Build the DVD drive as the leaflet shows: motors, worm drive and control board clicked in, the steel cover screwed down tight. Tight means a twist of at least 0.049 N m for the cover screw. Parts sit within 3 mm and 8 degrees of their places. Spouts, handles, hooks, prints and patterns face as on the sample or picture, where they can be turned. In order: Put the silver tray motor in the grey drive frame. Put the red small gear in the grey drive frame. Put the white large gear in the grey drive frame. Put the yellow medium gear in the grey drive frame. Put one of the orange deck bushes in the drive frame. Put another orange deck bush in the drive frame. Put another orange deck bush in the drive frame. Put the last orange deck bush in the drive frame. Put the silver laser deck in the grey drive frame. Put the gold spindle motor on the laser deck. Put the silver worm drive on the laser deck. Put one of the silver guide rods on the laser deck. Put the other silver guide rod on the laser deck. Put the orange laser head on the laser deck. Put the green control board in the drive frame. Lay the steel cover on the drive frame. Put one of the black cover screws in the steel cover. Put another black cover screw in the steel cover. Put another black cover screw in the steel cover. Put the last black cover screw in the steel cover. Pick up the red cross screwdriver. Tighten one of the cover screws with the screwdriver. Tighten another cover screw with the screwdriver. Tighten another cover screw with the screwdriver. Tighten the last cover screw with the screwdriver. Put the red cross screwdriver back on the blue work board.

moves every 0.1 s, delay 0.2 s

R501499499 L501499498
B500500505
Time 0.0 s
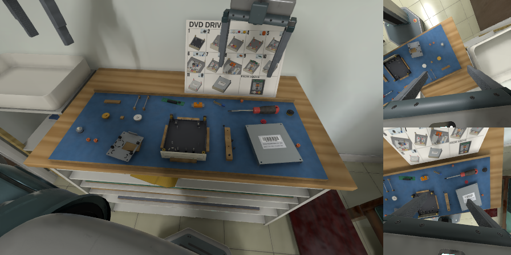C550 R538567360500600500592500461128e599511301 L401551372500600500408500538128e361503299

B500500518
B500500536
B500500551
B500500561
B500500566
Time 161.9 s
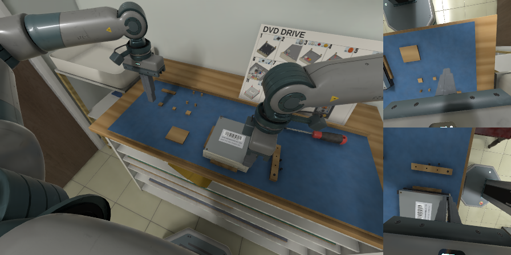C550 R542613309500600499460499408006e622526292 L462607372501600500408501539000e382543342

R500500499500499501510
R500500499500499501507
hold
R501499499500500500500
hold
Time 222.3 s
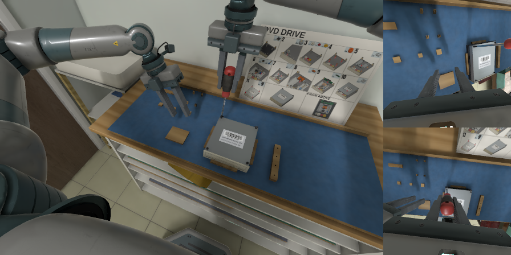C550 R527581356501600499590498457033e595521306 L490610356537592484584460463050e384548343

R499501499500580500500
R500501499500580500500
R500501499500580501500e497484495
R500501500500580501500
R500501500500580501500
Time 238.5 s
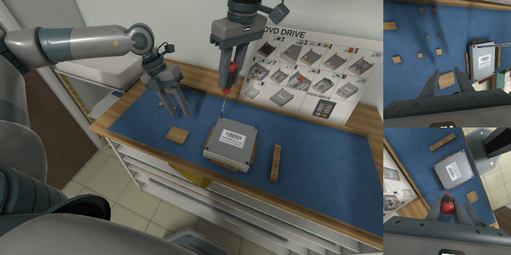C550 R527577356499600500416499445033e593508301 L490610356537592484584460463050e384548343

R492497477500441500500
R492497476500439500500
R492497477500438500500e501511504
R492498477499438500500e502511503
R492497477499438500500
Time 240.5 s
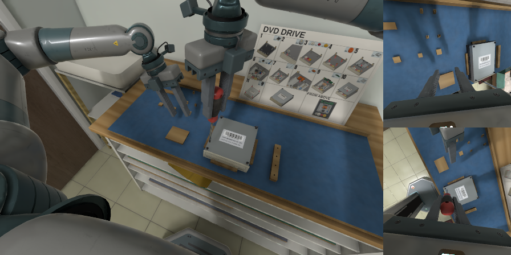C550 R514575323502600500579499561033e595521306 L490610356537592484584460463050e384548343

hold
R500501498500498500500
hold
hold
hold
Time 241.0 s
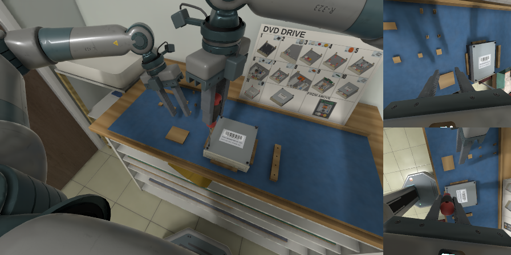C550 R513577322502600500569499573033e594524307 L490610356537592484584460463050e384548343

R500503500
R499506501500500501500
R499509501
R499510501500504501500
R499507499500523500500
R499504498500545500500
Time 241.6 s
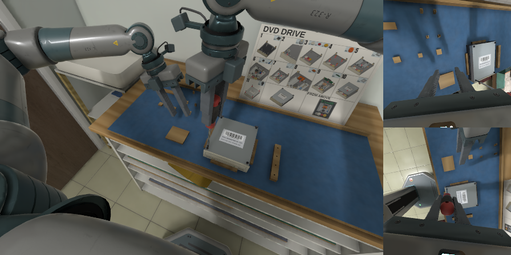C550 R513579322501600500568499573033e594525307 L490610356537592484584460463050e384548343

R499502498501563500500
R499502498500572500500e501481494
R499502499500576500500
R499502499500577501500
R498502499500577501500
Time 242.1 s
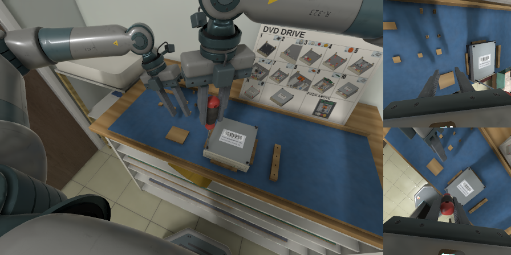C550 R512580322502600499599499515033e594522307 L490610356537592484584460463050e384548343

R498502499501577501500e500477491
R498502499501578501500
R498502500501578501500
R499502500501578501500
R499502501501577501500e498475489
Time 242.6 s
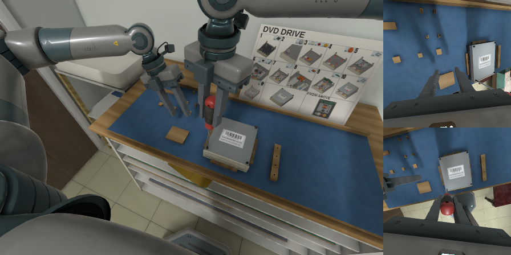C550 R512580322501600499563498423033e594512303 L490610356537592484584460463050e384548343

R499502501501577501500
R500502501501577501500e495471486
R500502501501578501500
R500502501501578501500
R500502500501577501500e489469484
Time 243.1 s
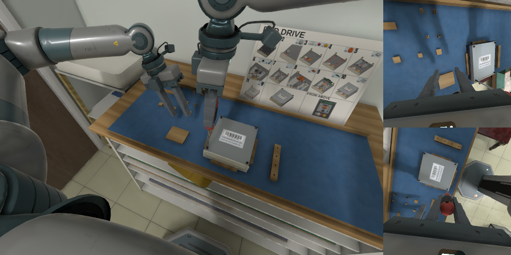C550 R512580323500600499465499406033e592501299 L490610356537592484584460463050e384548343

R501502500501577501500
R501502500501577501500
R501502500501578501500
R501502499501578501500e477466479
R500502499502578500500
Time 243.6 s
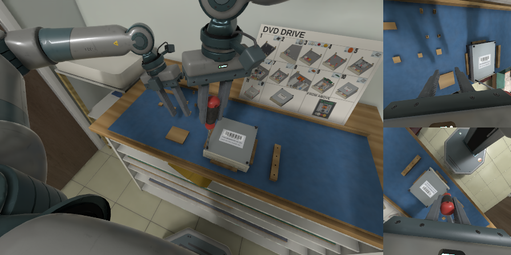C550 R512580323500600500404500472033e588489292 L490610356537592484584460463050e384549344

R500502499502577500500
R500502499502573500500
R501502499502554501500
R501502500502532501500
hold
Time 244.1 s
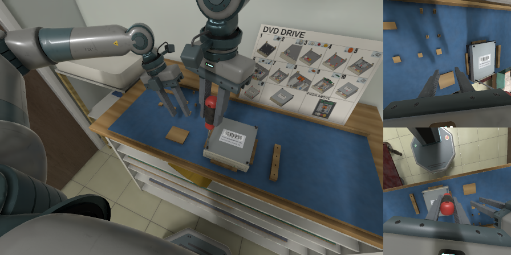C550 R513580323501600500434501575033e577475283 L490610356537592484584460463050e385549344

hold
hold
hold
R500498500502497501500
R500495500502491501500
R499494500501471501500
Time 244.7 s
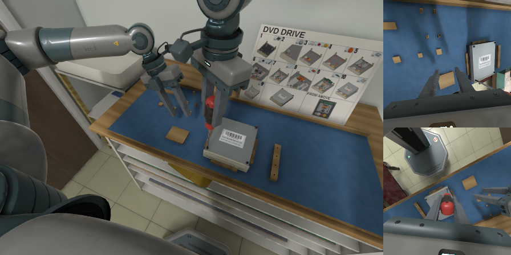C550 R513580323501600500449500586033e574472281 L490610356537592484584460463050e385548344

R499494500501450501500
R499496499500434500500
R500497500500427500500
R499499500500424500500e525536524
R499499499500423501500
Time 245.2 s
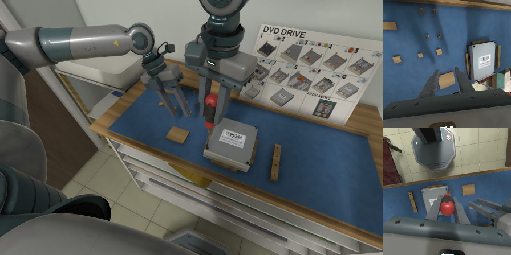C550 R513579323500600501423499564033e580477284 L490610356537592484584460463050e385548343

R499499498500422501500
R499499498500422500500
R499499498500423500500e514536520
R499499497500423500500
R499499497500423500500
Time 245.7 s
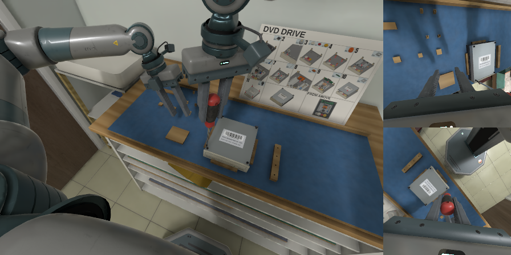C550 R512579323499600500406499467033e590491293 L490610356537592484584460463050e384548343

R500499497500422500500e508533517
R501500497500422500500
R501500497500422500500
R501500497500422500500e503530513
R501499497500422500500
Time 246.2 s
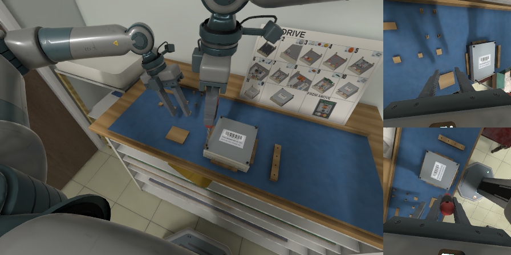C550 R512579323499600499493499400033e593504299 L490610356537592484584460463050e384548343

R502499497500422500500
R502499498500422500500
R502499498500422500500e499526510
R502499498500422500500
R502499498500422500500
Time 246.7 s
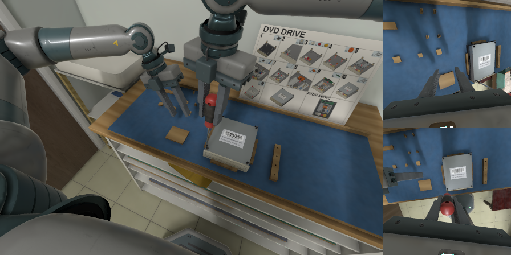C550 R512579322500600499583499445033e595515304 L490610356537592484584460463050e384548343

R502500499500422500500
R502502500500422500500e498525508
R502504500500426500500
R502505500501446500500
R501505498501472500500
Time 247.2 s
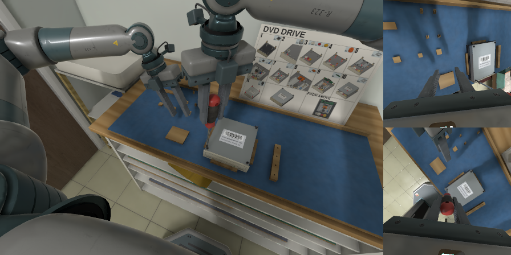C550 R512579322501600499593500536033e594525307 L490610356537592484584460463050e384548343

R500504498501511499500
R500504498500542499500
R499504498500564500500
R499504498500575500500e502481494
R499504498500579500500e502479493
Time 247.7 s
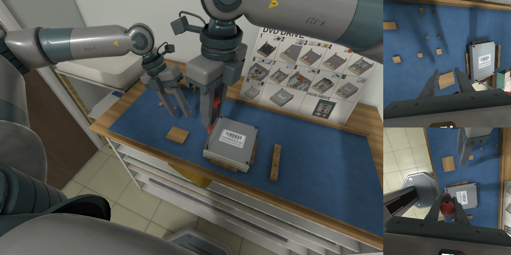C550 R513580322501600500572499569033e594528308 L490610356537592484584460463050e384549344

R499504498500580500500e502479493
R498504499500580501500e502480493
R498504499500580501500e502479492
R498504499500580501500e501479492
R499504500500580501500e501478491
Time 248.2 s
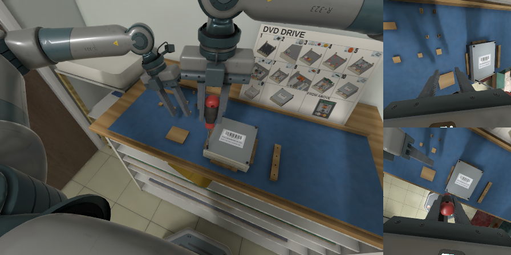C550 R512580322502600499597498474033e594519306 L490610356537592484584460463050e384548344

R499504500500580501500e501478490
R499504500501581502500e501477489
R501502501501580501500e498473488
R500502500501580500500
R500502501501580500500
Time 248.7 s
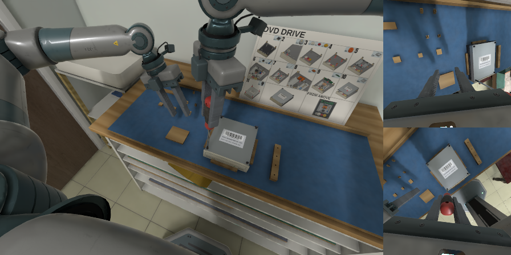C550 R512580323500600498524498403033e594509302 L490610356537592484584460463050e384548343

R500502500500580500500
R501502500501580500500e490469485
R501502500501580501500
R501501500501580501500
R501501499501580501500e484466481
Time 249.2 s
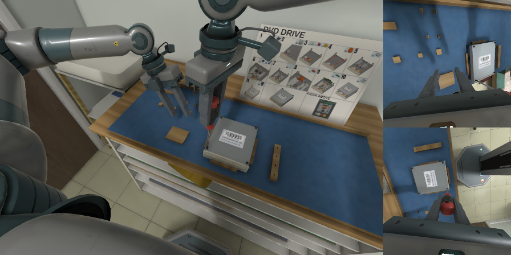C550 R512581323500600500426500432032e591497297 L490610356537592484584460463050e384549343

R501501499501580501500
R501501499501580501500
R501501499501580501500e474466478
R501501499501576501500
R500501499501556501500
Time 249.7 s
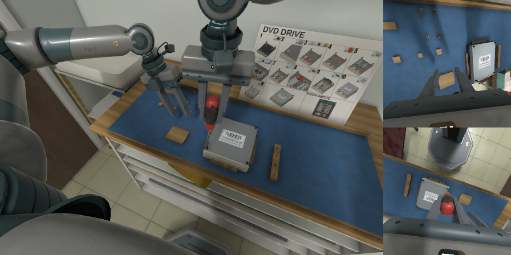C550 R513581323501600500405500532032e584484289 L490610356537592484584460463050e384549343

R500501499502533501500
hold
hold
hold
R500501500501501501500
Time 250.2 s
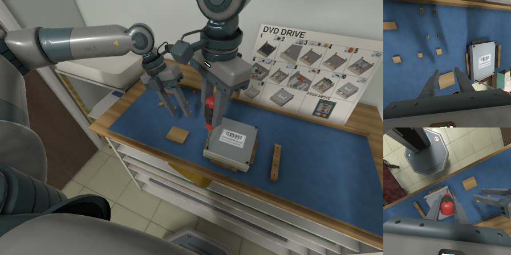C550 R513581323501600500447500585032e577475283 L490610356537592484584460463050e385548344

hold
hold
R500498500501498501500
R500495500501491501500
R499494500501472501500
R499494500501451501500
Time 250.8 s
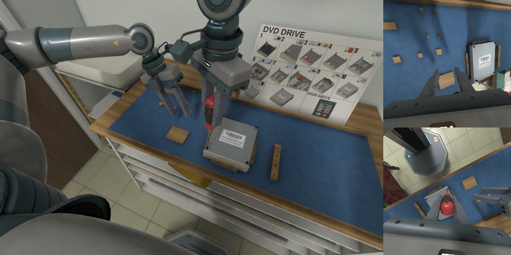C550 R513580323501600500448500585032e577475283 L490610356537592484584460463050e385548344

R499496499500434500500
R500497500500426500500
R499498500500424500500e523536523
R499499499500423501500
R499499498500423501500
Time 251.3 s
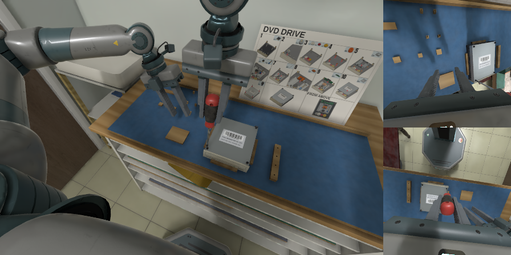C550 R512579323500600501404500529032e584482288 L490610356537592484584460463050e384548343

R499499498500422500500e515536519
R500499498500422500500
R499500497500422500500
R499500497500422500500e508534517
R500500497500422500500
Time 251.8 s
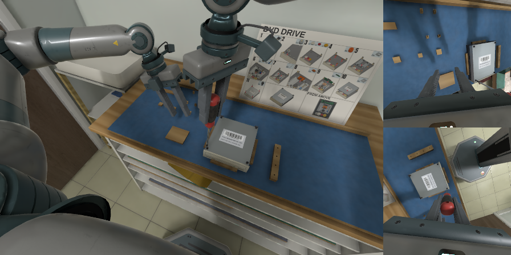C550 R512579323499600500427499431032e591496295 L490610356537592484584460463050e384548343

R501499497500422500500
R501499497500423500500e503530513
R501499497500423500500
R501499497500422500500
R501499497500422500500e500527511
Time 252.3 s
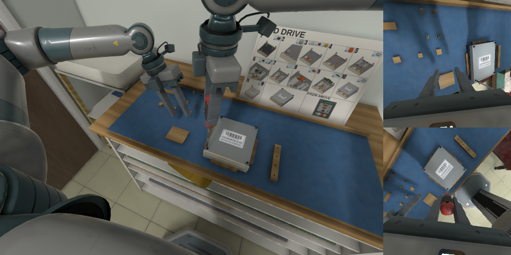C550 R512579322500600499524499403032e594509301 L490610356537592484584460463050e384548343

R502499498500422500500
R502499498500422500500
R502500498500422500500
R502499499500422500500e498524508
R502500499500422500500
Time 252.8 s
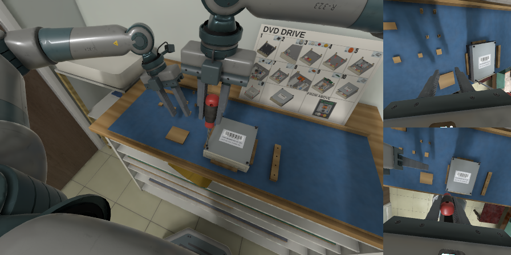C550 R512579322500600499596499473032e594519305 L490610356537592484584460463050e384548343

R502501499500422500500
R502504499500426500500
R502505499500446500500e499513503
R501505499501472500500e500497499
R500503499501510500500e502479494
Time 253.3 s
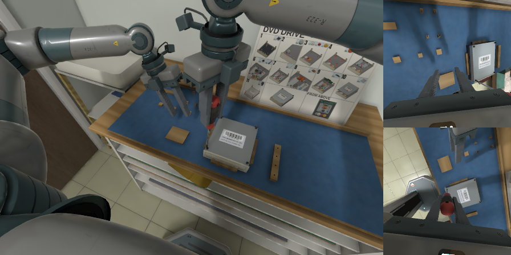C550 R513580322501600499572500569032e594529308 L490610356537592484584460463050e384548343

R499502499501542500500
R499502499501564500500
R499502499501575500500
R499502499501578500500e502477492
R499502499501579501500
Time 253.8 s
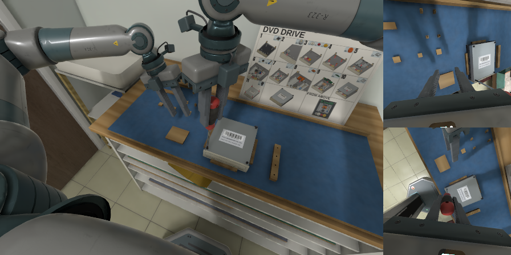C550 R513581322502600499589499546032e594523307 L490610356537592484584460463050e384548344

R499502499501577501500
R499502499501574501500e501486494
R498502500501574500500
R498502500501576501500
R499501501501578501500
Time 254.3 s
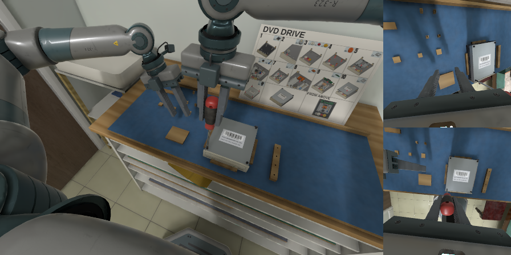C550 R512580322501600498586498448032e594514304 L490610356537592484584460463050e384548344

R499501501501579501500
R499501501501580501500e497475489
R500501501501580501500
R500501501501580501500
R500501501501580501500e492469485
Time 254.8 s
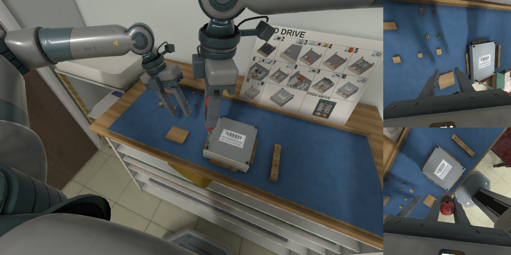C550 R512580323500600498498498400032e593506301 L490610356537592484584460463050e384548343

R501501500501580500500
R501501500501580500500
R501501500501580500500
R501501500501580501500e482466481
R501501499501580501500
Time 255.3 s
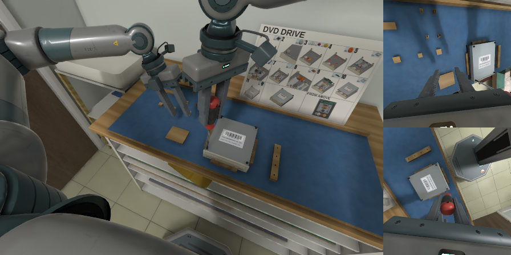C550 R512581323500600500411499453032e590493295 L490610356537592484584460463050e384548343

R501501499501580501500
R501501498501579501500
R501501498501579501500
R500501499501563501500
R500501499501540500500
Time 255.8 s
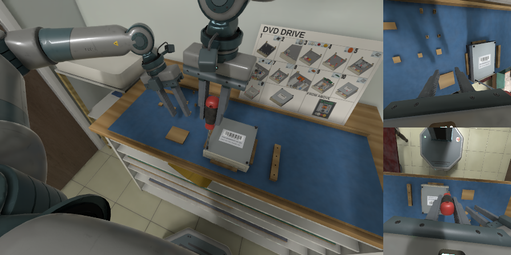C550 R513581323500600500411500546032e582480287 L490610356537592484584460463050e384549344

hold
hold
hold
hold
R500498500502497501500
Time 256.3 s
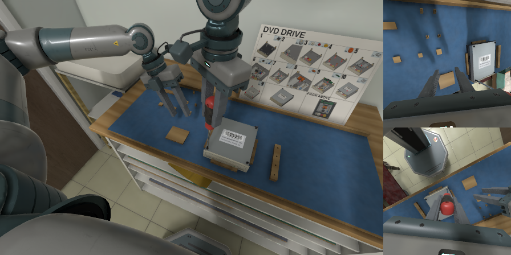C550 R513581323501600500449500586032e575473282 L490610356537592484584460463050e385549344

R500495500502491501500
R500494500501471501500e513510506
R499494500501451501500
R499496499500434500500
R500497499500427500500
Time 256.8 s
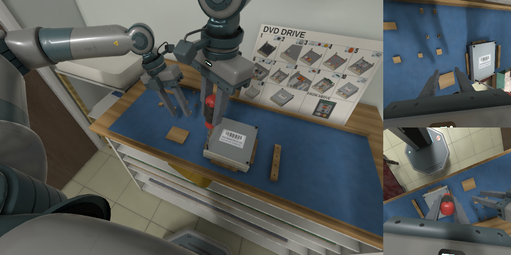C550 R513580323500600501436499577032e577474282 L490610356537592484584460463050e385548343

R499499499500424500500
R499499499500423500500
R499499498500422500500e519537523
R499499498500422500500
R499499498500422501500
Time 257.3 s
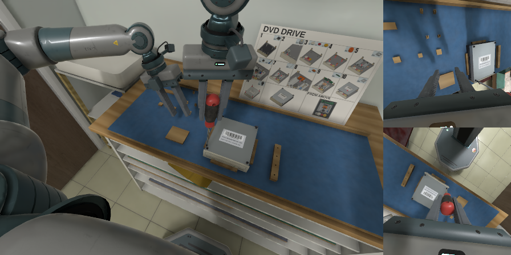C550 R512579323499600501401499488032e587486290 L490610356537592484584460463050e384548343

R499499498500422501500e512536518
R500499497500422500500
R500499497500422500500
R500499497500423500500
R501499497500423500500e505531514
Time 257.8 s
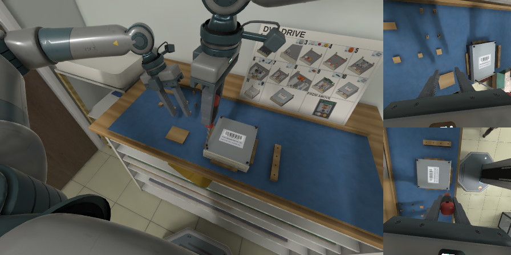C550 R512579323499600500452499412032e593499297 L490610356537592484584460463050e384548343

R501500497500422500500
R502499497500422500500
R502500497500422500500e500529512
R502499498500422500500
R502499498500422500500
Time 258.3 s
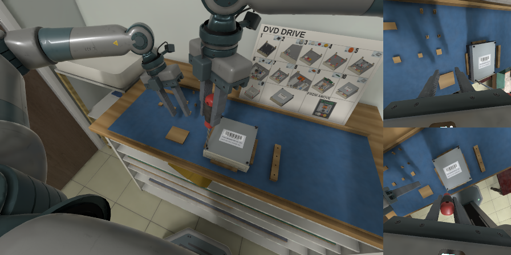C550 R512579322499600499553499415032e594511303 L490610356537592484584460463050e384548343

R502499498500422500500e498524509
R502499498500422500500
R502500499501422500500
R502501500501422500500
R502504500501426500500e499523506
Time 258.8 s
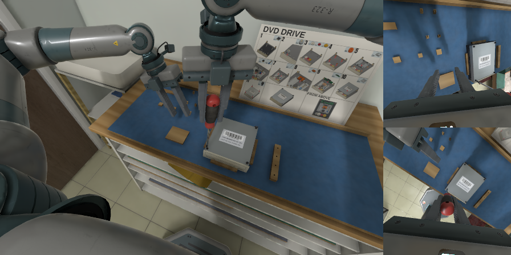C550 R512579322501600499600499505032e594522306 L490610356537592484584460463050e384548343

R502505499500446500500e500513503
R501505499500472500500e500498499
R500503498500510499500e501482495
R500503498500542499500
R500503498500565500500
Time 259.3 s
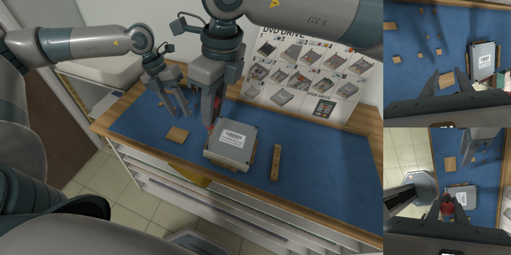C550 R513580322501600500562499579032e594528308 L490610356537592484584460463050e384548343

R499503498500575500500e500478493
R499504498500579500500
R499504498500579500500e499476492
R499504498500577500500e500484494
R499503499500574501500e500487495
